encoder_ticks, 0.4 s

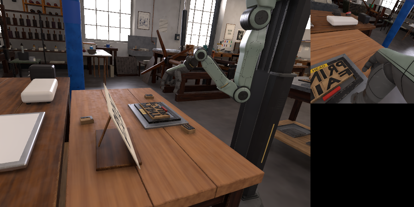R joints 14 -7 141 -10 -94 42, 480 -107 128, 27 20 -94, 58 -81 -1, 47, tips 19 11 149, 19 101 150, 8 52 89, -13 48 79. Torso joints 683. Base. Camera 860 877 403, -28 -90 -34, -96 27 8
2210,1969,3653,1930,973,2530,47,19,11,149,19,101,150,8,52,89,-13,48,79,683,0,0,2048

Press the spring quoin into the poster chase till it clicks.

2426,1995,3671,2196,941,2286,47,19,11,149,19,102,150,8,52,89,-13,48,80,683,0,0,2048
